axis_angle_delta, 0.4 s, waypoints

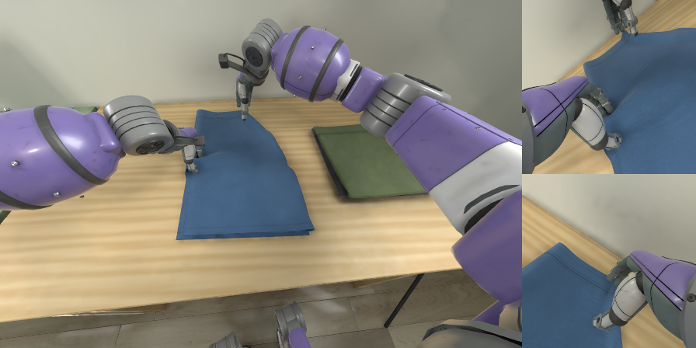R 689 -165 60, -3 17 -98, 98 -17 -6, 67, tips 15 6 125, 21 88 125, 4 88 125, -12 88 122. L 559 16 18, 1 0 -100, -96 30 -1, 41, tips 15 -19 124, 21 -74 125, 4 -75 125, -13 -68 122. Base. Head -22 52. Camera 188 -28 377, 57 -23 -79, -37 -93 0

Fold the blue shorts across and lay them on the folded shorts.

right position: -4.2 -0.6 0.5; rotation: -0.81 -0.14 -0.57 3.8; gripper: 6.8; thumb: 0.0 0.0 0.0; index: 0.0 0.0 0.0; middle: 0.0 0.1 0.0; ring: 0.0 0.0 0.0
left position: -0.1 0.1 -0.4; rotation: 0.40 0.90 0.17 0.5; gripper: 4.0; thumb: -0.1 0.0 0.0; index: 0.0 0.1 -0.1; middle: 0.0 0.1 0.0; ring: 0.0 -0.1 0.0
base: 0.0 0.0 0.0
